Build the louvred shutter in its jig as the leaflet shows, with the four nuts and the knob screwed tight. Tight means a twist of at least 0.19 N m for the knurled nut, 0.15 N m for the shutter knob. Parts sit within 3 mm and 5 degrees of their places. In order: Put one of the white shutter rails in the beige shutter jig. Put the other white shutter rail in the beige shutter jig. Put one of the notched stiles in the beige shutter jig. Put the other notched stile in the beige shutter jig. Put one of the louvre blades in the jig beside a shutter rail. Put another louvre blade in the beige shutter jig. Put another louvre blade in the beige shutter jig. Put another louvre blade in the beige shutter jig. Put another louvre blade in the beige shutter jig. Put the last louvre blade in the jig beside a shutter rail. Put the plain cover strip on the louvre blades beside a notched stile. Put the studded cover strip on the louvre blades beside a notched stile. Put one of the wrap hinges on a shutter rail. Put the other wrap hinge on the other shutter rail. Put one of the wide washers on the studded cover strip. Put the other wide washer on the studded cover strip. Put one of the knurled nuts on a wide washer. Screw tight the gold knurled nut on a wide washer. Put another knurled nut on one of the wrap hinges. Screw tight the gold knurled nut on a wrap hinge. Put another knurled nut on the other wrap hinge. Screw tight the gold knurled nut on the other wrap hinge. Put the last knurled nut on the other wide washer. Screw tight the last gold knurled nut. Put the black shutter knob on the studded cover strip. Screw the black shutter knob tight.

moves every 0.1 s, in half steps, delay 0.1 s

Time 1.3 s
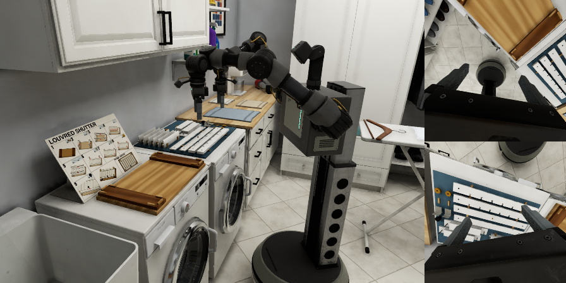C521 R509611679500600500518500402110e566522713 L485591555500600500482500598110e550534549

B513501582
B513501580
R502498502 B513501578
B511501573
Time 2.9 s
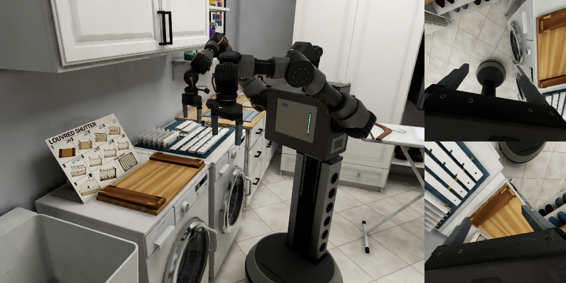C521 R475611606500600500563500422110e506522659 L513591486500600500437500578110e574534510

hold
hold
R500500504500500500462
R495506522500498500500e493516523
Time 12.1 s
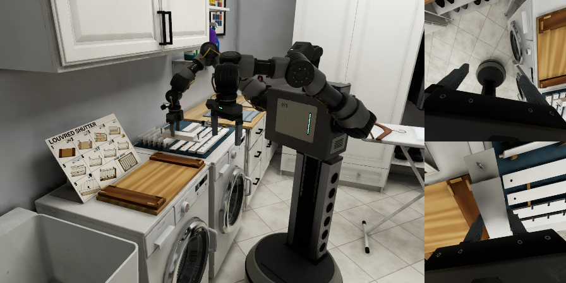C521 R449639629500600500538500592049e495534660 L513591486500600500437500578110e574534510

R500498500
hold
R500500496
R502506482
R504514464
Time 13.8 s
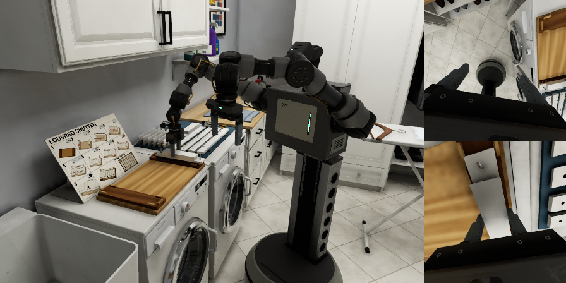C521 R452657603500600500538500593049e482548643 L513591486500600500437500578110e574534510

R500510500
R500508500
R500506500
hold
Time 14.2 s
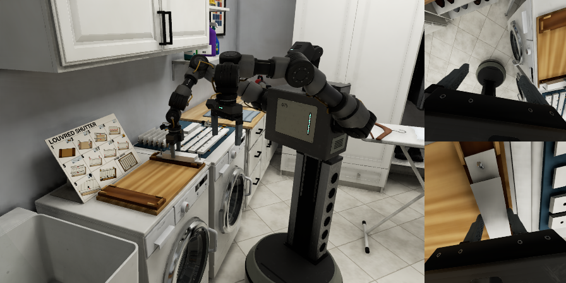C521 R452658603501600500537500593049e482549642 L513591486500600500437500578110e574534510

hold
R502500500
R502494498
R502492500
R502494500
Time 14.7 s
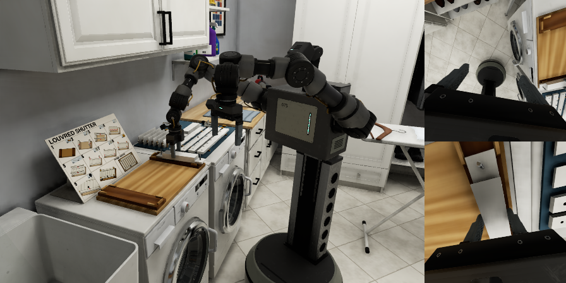C521 R452658603500600500538500593049e482549643 L513591486500600500437500578110e574534510

R502500500
R502506498
R500508500
R500506500
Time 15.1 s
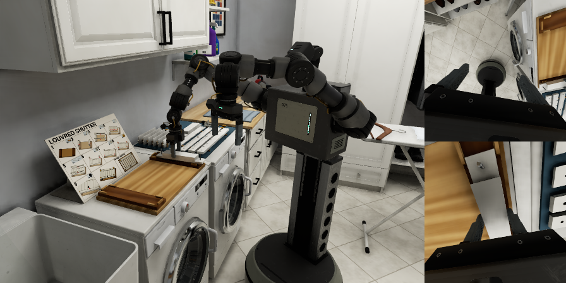C521 R453658603500600500538500593049e482549643 L513591486500600500437500578110e574534510

hold
hold
hold
R500500500
R502494500
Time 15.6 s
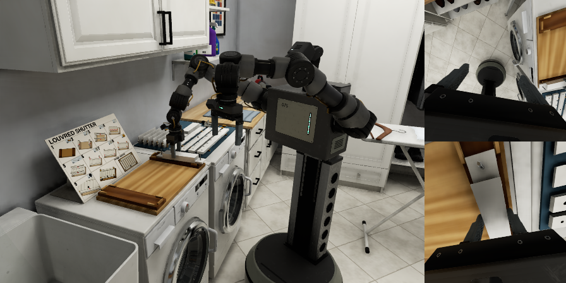C521 R453658603500600500537500593049e482549642 L513591486500600500437500578110e574534510

R502492500
hold
R502500498
R500506498
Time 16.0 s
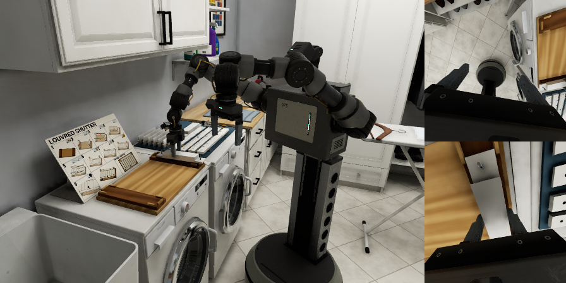C521 R453657603500600500538500593049e482548643 L513591486500600500437500578110e574534510

R500508500
R500506500
R500506500
hold
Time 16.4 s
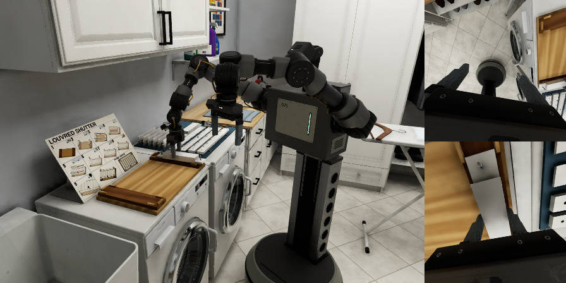C521 R453658602500600500538500593049e482549642 L513591486500600500437500578110e574534510

hold
R498500500
R494494499
R494492499
R498494500
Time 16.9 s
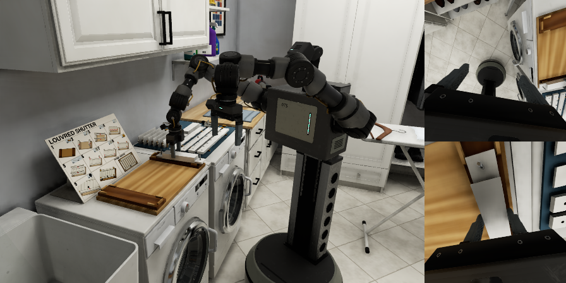C521 R452658603500600500538500593049e482549642 L513591486500600500437500578110e574534510

R500500500
R500504500
R500508500
R500506500
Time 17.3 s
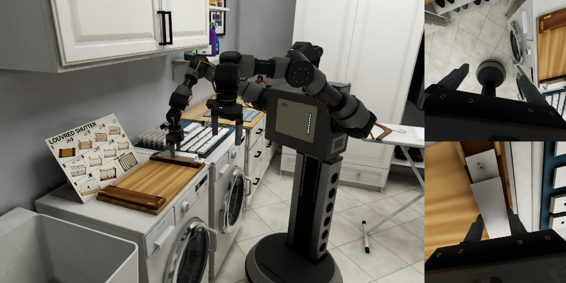C521 R452658603500600500538500593049e482549642 L513591486500600500437500578110e574534510

R500506500
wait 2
R502500502
R504494504
R504492504
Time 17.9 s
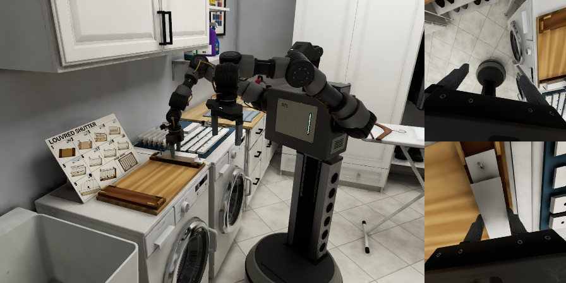C521 R452658603500600500538500593049e482549642 L513591486500600500437500578110e574534510

R502494502
R502500500
R502506500
R502508500
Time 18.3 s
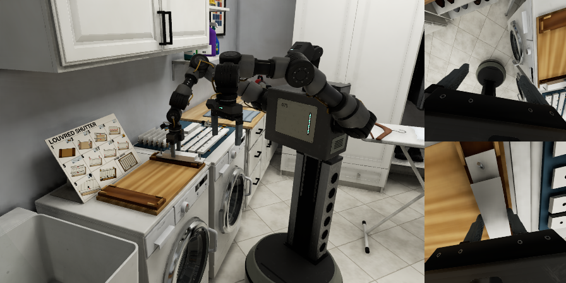C521 R452658603500600500537500593049e482548643 L513591486500600500437500578110e574534510

R500508502500502498500
R500506502
hold
hold
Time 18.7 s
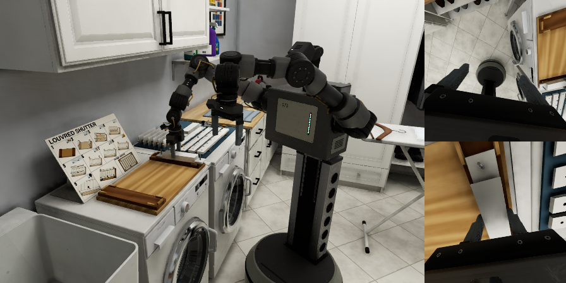C521 R452658603500600500537500593049e482549642 L513591486500600500437500578110e574534510

R498500502
R496494500
R496492500
hold
R502500500
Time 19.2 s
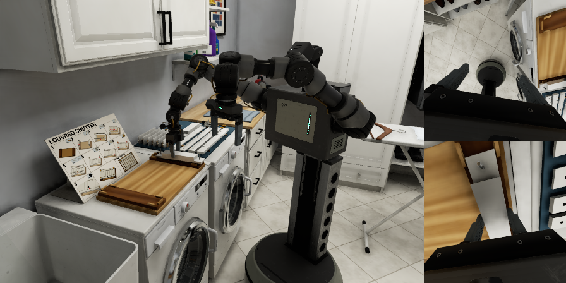C521 R452658603500600500538500592049e482548642 L513591486500600500437500578110e574534510

R502504500
R502508500
R500508500
hold
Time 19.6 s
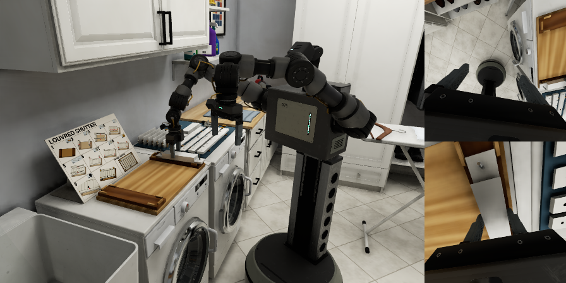C521 R452658603500600500538500593049e482549642 L513591486500600500437500578110e574534510

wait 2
R500500502
R498494502
R498492502
hold
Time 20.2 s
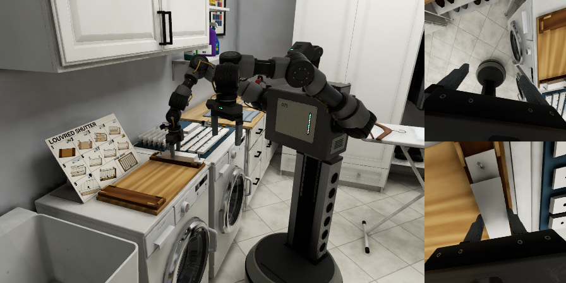C521 R452658603500600500538500593049e482549643 L513591486500600500437500578110e574534510

R502500500
R502504500
R500508500
R500508500
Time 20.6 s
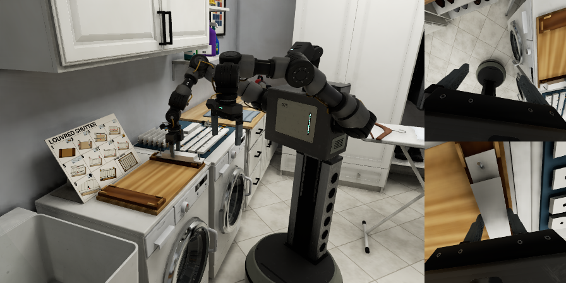C521 R452658603500600500538500593049e482549643 L513591486500600500437500578110e574534510

hold
hold
hold
R500498500
R500490500
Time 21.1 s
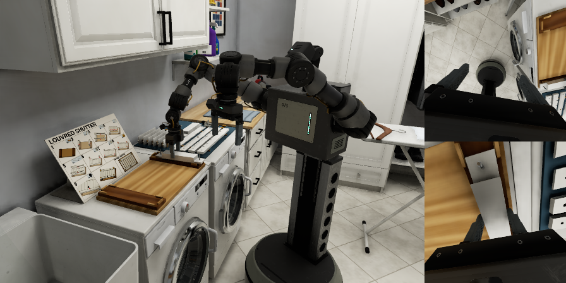C521 R452658603500600500538500593049e481549642 L513591486500600500437500578110e574534510

R496484502500500502500
R489482505
R483488508502500504500
R477496509502500504500
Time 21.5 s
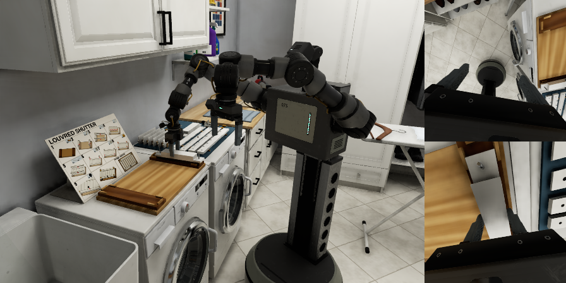C521 R450656604499600500538500593049e482548643 L513591486500600500437500578110e574534510

R481502508
R487504505
R496506502
R500506500
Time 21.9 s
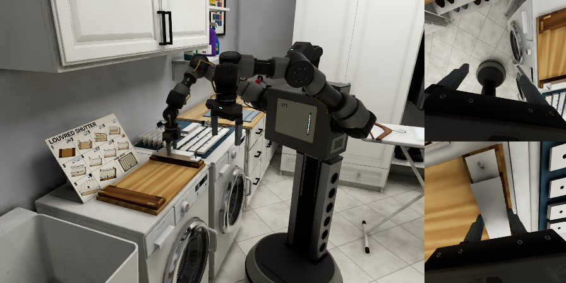C521 R447656605498600501538500593049e482548643 L513591486500600500437500578110e574534510

R500508500
R500508500
R500510500
R500510500
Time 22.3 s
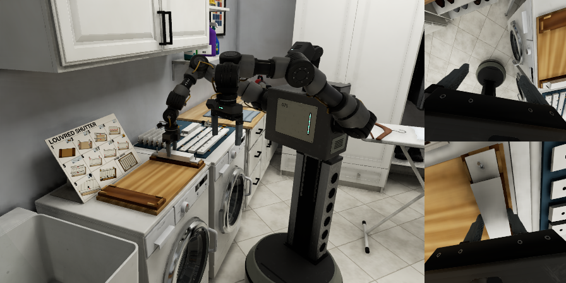C521 R446658605497600501538500593049e481549642 L513591486500600500437500578110e574534510

hold
hold
R500500500
R502494500
hold
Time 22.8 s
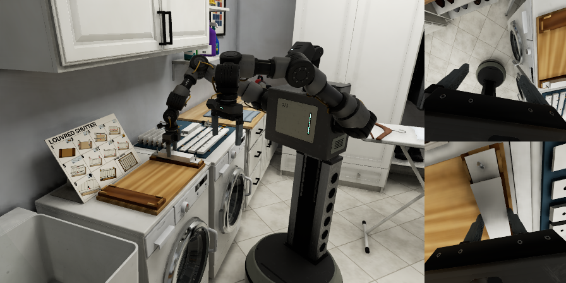C521 R447658605497600501538500593049e481549642 L513591486500600500437500578110e574534510

hold
R502500498
R502504498
R500508500
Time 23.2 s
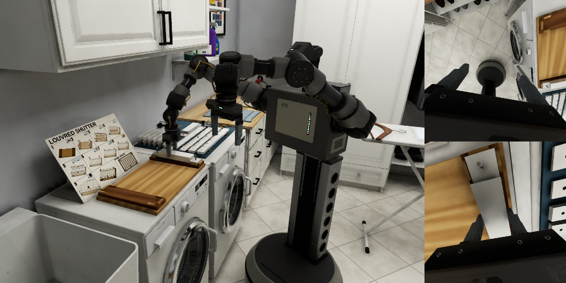C521 R447658605497600501538500593049e481549642 L513591486500600500437500578110e574534510

R500508500
hold
hold
hold
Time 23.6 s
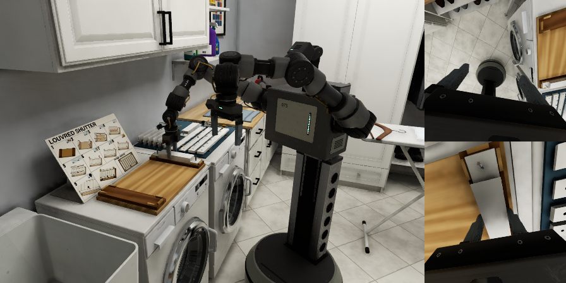C521 R447659605499600501538500593049e481550642 L513591486500600500437500578110e574534510

R500502500502500502515
R500502500502500502513
hold
R500500500
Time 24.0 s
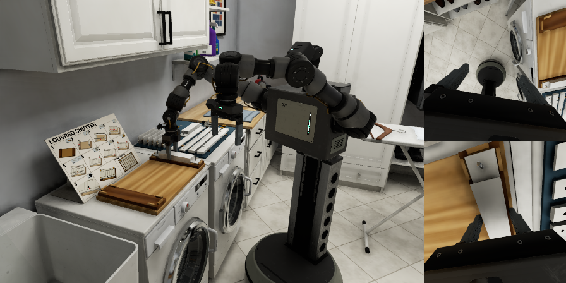C521 R447659605498600501538500593064e481550642 L513591486500600500437500578110e574534510

R500494500
R500468500
R502446504
R504444521500510500500
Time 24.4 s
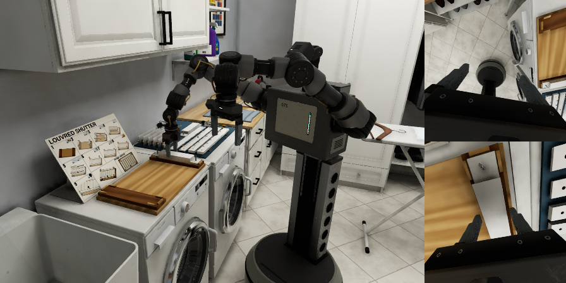C521 R447656605498600501538500593062e482549642 L513591486500600500437500578110e574534510

R507458543500520500500
R508476571500528500500
R510486592500532500500
R511494610500534498500
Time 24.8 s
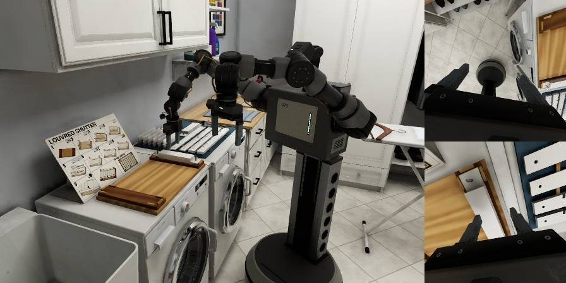C521 R448648615497600501551500586062e486544651 L513591485500600500437500578110e574534510

R514496620500536498510
R516498627500540500500
R516500627500542500500
R515502629500544498500
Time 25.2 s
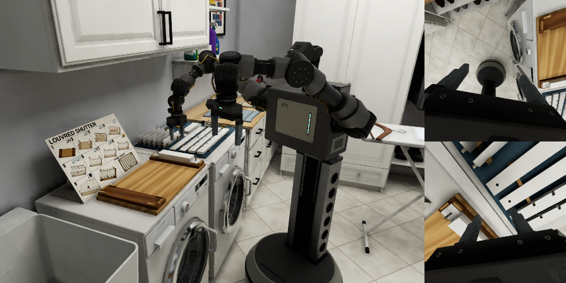C521 R451647640498600501572501570071e492546672 L513591486500600500437500578110e574534510

R516500627500546498500
R516500627502546498500
R513498628502546500500
R515498629502546500500
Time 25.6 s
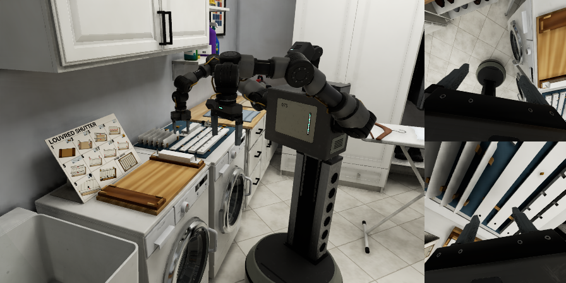C521 R454648666500600501590500543072e503552691 L513591486500600500437500578110e574534510

R515498629502546500500
R513498628502544500500
R513498630500544500500
R515498631500544498500
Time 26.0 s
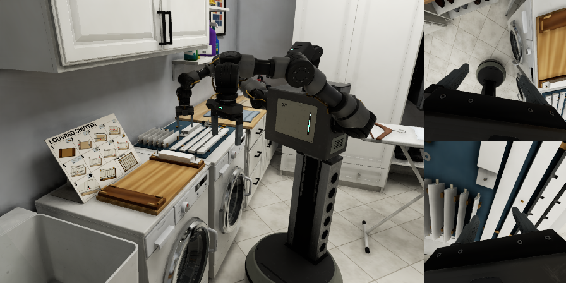C521 R457648691500600500599500513072e513554701 L513591486500600500437500578110e574534510

R515498629500544500500
R514500620502538500500
R513502610502532500500
R511506594502530500500
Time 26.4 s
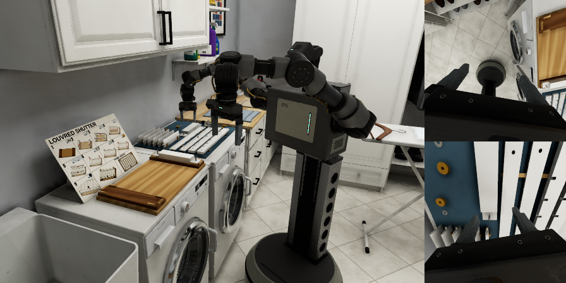C521 R460648717500600500599500484072e518555705 L513591486500600500437500578110e574534510

R507510575500528500500
R506518553500522500500
R504520537502516500500
R502512516502508500500
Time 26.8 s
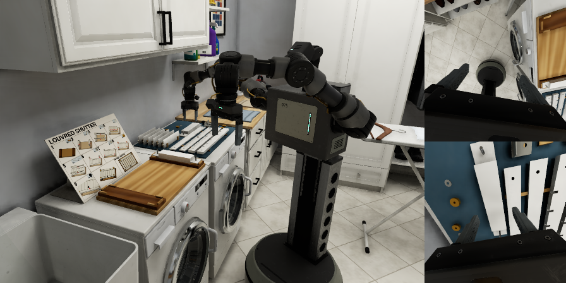C521 R462651731500600499594500467072e517559707 L513591486500600500437500578110e574534510

R502504504
hold
hold
hold
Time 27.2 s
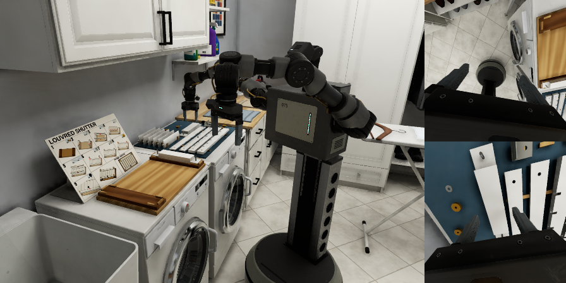C521 R462652732500600500594500465072e517560707 L513591486500600500437500578110e574534510

R500514500
R500528500
R500540498
R498540500500502500500
R498540498
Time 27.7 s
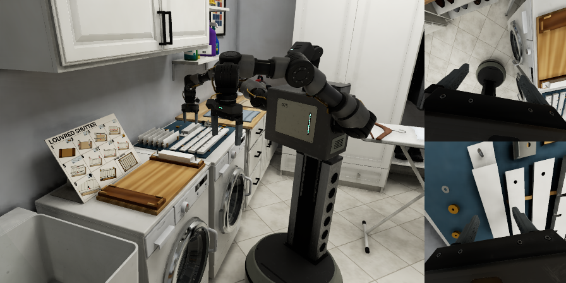C521 R462656732500600500594500465072e516563708 L513591486500600500437500578110e574534510

R500532500
R502526498
R500518500
hold
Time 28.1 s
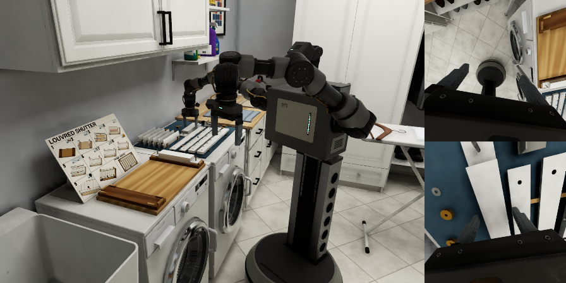C521 R462664732500600500593500464072e515568708 L513591486500600500437500578110e574534510

hold
hold
R502500498500500500469
hold
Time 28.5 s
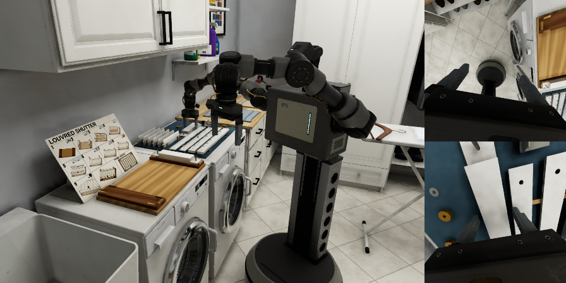C521 R462665732500600500593500464072e515568708 L513591486500600500437500578110e574534510

hold
R500498500
hold
hold
hold
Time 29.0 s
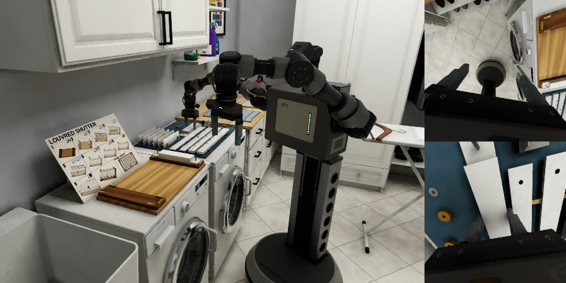C521 R462665732500600500593500464049e515568709 L513591486500600500437500578110e574534510

hold
R500474500
R500448500
R502418500
R507402493
